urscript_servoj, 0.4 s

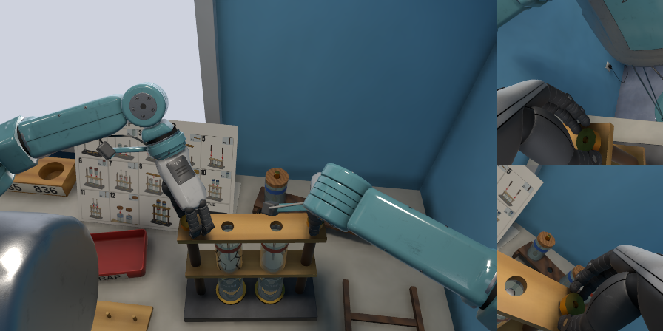R joints 126 72 -112 132 67 -75 70, 441 -295 307, -1 0 -100, 99 -13 -1, 31, tips 16 23 125, 24 69 126, 6 69 125. L joints 95 6 -79 75 119 -83 -62, 406 -69 309, 0 0 -100, 67 75 0, 33, tips 15 -23 124, 24 -70 125, 7 -70 125. Torso joints 333. Base. Camera 15 -220 894, 68 8 -73, 12 -99 1
servoj([2.1997, 1.2561, -1.9547, 2.3047, 1.1662, -1.3048, 1.2298]) # right
rq_move(173) # right
set_thumb([0.016, 0.023, 0.125]) # right
set_index([0.024, 0.069, 0.126]) # right
set_middle([0.006, 0.069, 0.125]) # right
servoj([1.6634, 0.1027, -1.3717, 1.3081, 2.0766, -1.4534, -1.0820]) # left
rq_move(169) # left
set_thumb([0.015, -0.023, 0.124]) # left
set_index([0.024, -0.070, 0.125]) # left
set_middle([0.007, -0.070, 0.125]) # left
set_torso([0.333])
set_base([0.000, 0.000, 0.0000])

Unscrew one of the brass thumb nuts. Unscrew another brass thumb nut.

servoj([2.2130, 1.0896, -1.9803, 2.2948, 1.1571, -1.5590, 1.7373]) # right
rq_move(229) # right
set_thumb([0.016, 0.033, 0.123]) # right
set_index([0.023, 0.064, 0.125]) # right
set_middle([0.006, 0.064, 0.125]) # right
servoj([1.7012, -0.0745, -1.4068, 1.0206, 2.1617, -1.7396, -1.5445]) # left
rq_move(184) # left
set_thumb([0.015, -0.027, 0.124]) # left
set_index([0.024, -0.067, 0.125]) # left
set_middle([0.006, -0.067, 0.125]) # left
